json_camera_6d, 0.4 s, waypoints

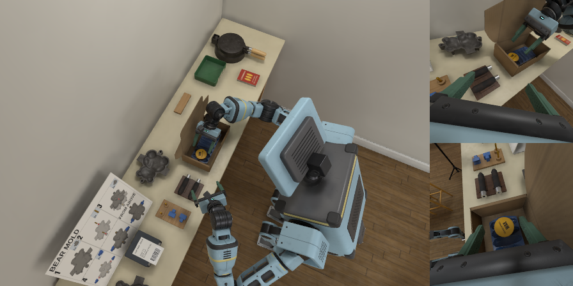R -63 21 1416, -31 83 47, -90 -42 14, 75. L -41 206 1281, -32 -46 83, 93 -31 18, 110. Base. Camera 1399, 4 -42 -91
{"right": {"position": [-0.063, 0.021, 1.416], "rotation": [-0.310, 0.378, -0.872, -0.898, -0.419, 0.138], "gripper": 0.075}, "left": {"position": [-0.041, 0.206, 1.281], "rotation": [-0.176, -0.832, -0.526, 0.932, -0.313, 0.183], "gripper": 0.110}, "base": [0.000, 0.000, 0.000]}

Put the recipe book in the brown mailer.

{"right": {"position": [-0.003, -0.075, 1.452], "rotation": [-0.528, 0.276, -0.803, -0.735, -0.622, 0.269], "gripper": 0.082}, "left": {"position": [-0.041, 0.206, 1.281], "rotation": [-0.176, -0.832, -0.525, 0.932, -0.313, 0.184], "gripper": 0.110}, "base": [0.000, 0.000, 0.000]}
